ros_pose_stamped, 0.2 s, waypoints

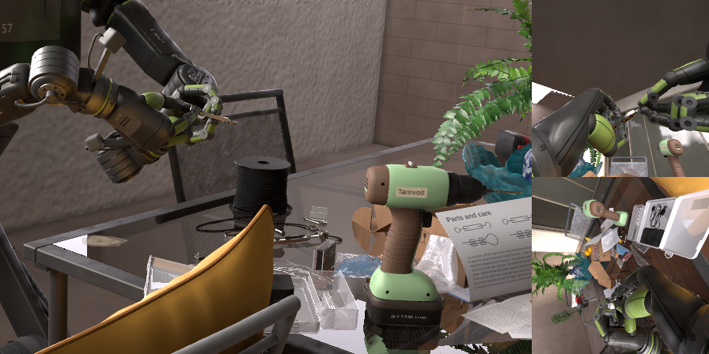R 545 -56 244, -4 100 2, 70 5 -72, 0, tips 15 41 124, 24 50 125, 6 49 123, -10 43 56, -22 42 51. L 557 8 234, 100 6 0, 2 -29 -96, 0, tips 18 -36 106, 19 -53 108, 6 -45 62, -10 -43 56, -22 -41 51. Camera 1435 -1062 481, -57 78 -24, 80 60 7
right_pose: {position: {x: 0.5454, y: -0.0557, z: 0.2441}, orientation: {x: -0.642, y: -0.277, z: -0.254, w: 0.668}}
right_gripper: {position: 0.0000}
right_thumb: {thumb_x: 0.0147, thumb_y: 0.0405, thumb_z: 0.1238}
right_index: {index_x: 0.0236, index_y: 0.0499, index_z: 0.1253}
right_middle: {middle_x: 0.0063, middle_y: 0.0486, middle_z: 0.1233}
right_ring: {ring_x: -0.0102, ring_y: 0.0429, ring_z: 0.0562}
right_little: {little_x: -0.0217, little_y: 0.0418, little_z: 0.0511}
left_pose: {position: {x: 0.5569, y: 0.0079, z: 0.2340}, orientation: {x: -0.582, y: 0.403, z: -0.556, w: 0.436}}
left_gripper: {position: 0.0000}
left_thumb: {thumb_x: 0.0177, thumb_y: -0.0357, thumb_z: 0.1064}
left_index: {index_x: 0.0189, index_y: -0.0527, index_z: 0.1083}
left_middle: {middle_x: 0.0064, middle_y: -0.0453, middle_z: 0.0623}
left_ring: {ring_x: -0.0103, ring_y: -0.0431, ring_z: 0.0556}
left_little: {little_x: -0.0219, little_y: -0.0415, little_z: 0.0509}

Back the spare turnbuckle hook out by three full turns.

right_pose: {position: {x: 0.5452, y: -0.0564, z: 0.2437}, orientation: {x: -0.670, y: -0.090, z: -0.148, w: 0.722}}
right_thumb: {thumb_x: 0.0172, thumb_y: 0.0493, thumb_z: 0.1207}
right_index: {index_x: 0.0218, index_y: 0.0436, index_z: 0.1231}
right_middle: {middle_x: 0.0061, middle_y: 0.0466, middle_z: 0.1225}
right_ring: {ring_x: -0.0107, ring_y: 0.0430, ring_z: 0.0568}
right_little: {little_x: -0.0213, little_y: 0.0418, little_z: 0.0510}
left_pose: {position: {x: 0.5572, y: 0.0080, z: 0.2334}, orientation: {x: -0.582, y: 0.404, z: -0.560, w: 0.430}}
left_gripper: {position: 0.0003}
left_thumb: {thumb_x: 0.0188, thumb_y: -0.0461, thumb_z: 0.0999}
left_index: {index_x: 0.0219, index_y: -0.0407, index_z: 0.1002}
left_middle: {middle_x: 0.0064, middle_y: -0.0454, middle_z: 0.0623}
left_ring: {ring_x: -0.0106, ring_y: -0.0435, ring_z: 0.0554}
left_little: {little_x: -0.0214, little_y: -0.0411, little_z: 0.0513}
